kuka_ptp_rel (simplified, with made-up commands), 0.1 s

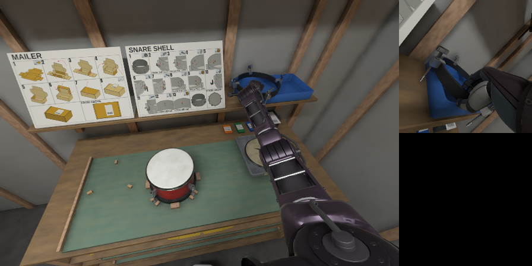R joints 49 33 -12 53 -18 -48 52, 665 -519 350, 36 -40 -84, 56 -63 54, 20, tips 13 23 104, 17 56 105, 3 56 105, -10 56 102, -24 58 92. Torso joints 911. Base. Head -22 46. Camera 126 -34 783, 64 -26 -72, -37 -93 0

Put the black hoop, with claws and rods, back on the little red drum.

PTP_REL {A1 0.13, A2 -0.05, A3 -0.03, A4 -0.33, A5 -0.06, A6 0.19, A7 0.05}
GRIP(20.5)
